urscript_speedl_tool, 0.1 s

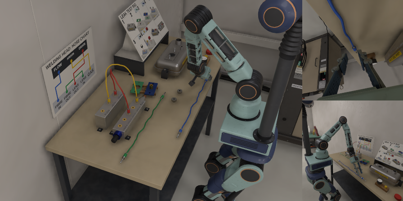R 320 1143 1620, 33 70 63, -89 1 46, 36. Base. Camera 1204, 0 63 78, 100 0 0

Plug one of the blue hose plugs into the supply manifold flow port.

speedl(in_tool([0.000, 0.000, 0.000, 0.00, 0.00, 0.00]), a=5)
rq_move(189)
set_base([0.000, 0.000, 0.00])
